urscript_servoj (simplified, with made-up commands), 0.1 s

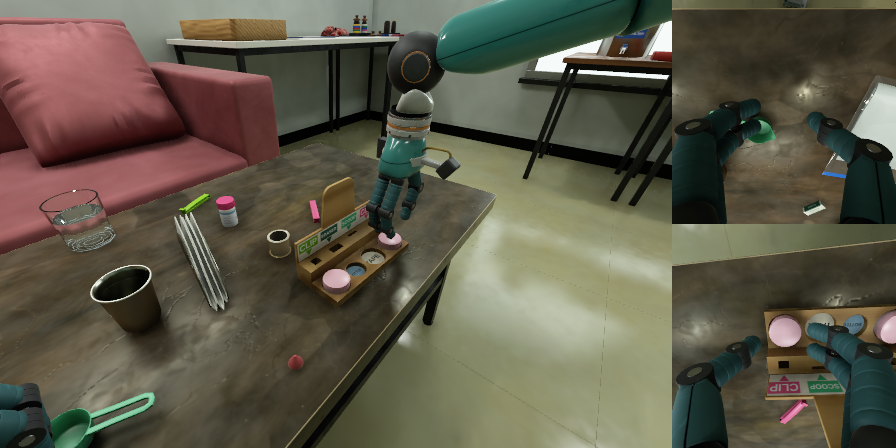R joints 54 81 -43 108 71 -71 -61, 445 -371 67, 0 -1 -100, -22 98 -1, 46, tips 0 -32 145, 12 31 147, -12 31 147. L joints 51 37 -39 129 -139 113 172, 337 122 82, -1 0 -100, -21 98 0, 46, tips 0 32 145, 12 -31 146, -12 -31 146. Torso joints 279. Base. Head -34 34. Camera 158 -50 337, 69 -47 -56, -56 -83 0
right: servoj([0.9368, 1.4105, -0.7428, 1.8791, 1.2335, -1.2390, -1.0686])
right: rq_move(163)
right: set_thumb([0.000, -0.032, 0.145])
right: set_index([0.012, 0.031, 0.147])
right: set_middle([-0.012, 0.031, 0.147])
left: servoj([0.8901, 0.6485, -0.6889, 2.2600, -2.4323, 1.9758, 3.0079])
left: rq_move(162)
left: set_thumb([0.000, 0.032, 0.145])
left: set_index([0.012, -0.031, 0.146])
left: set_middle([-0.012, -0.031, 0.146])
set_torso([0.279])
set_base([0.000, 0.000, 0.0000])
set_head([-0.5995, 0.5888])

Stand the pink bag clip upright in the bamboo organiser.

right: servoj([0.9402, 1.4540, -0.7390, 1.9187, 1.2654, -1.2395, -1.0562])
right: rq_move(162)
left: servoj([0.8907, 0.6484, -0.6884, 2.2606, -2.4317, 1.9769, 3.0083])
left: rq_move(161)
left: set_index([0.012, -0.030, 0.146])
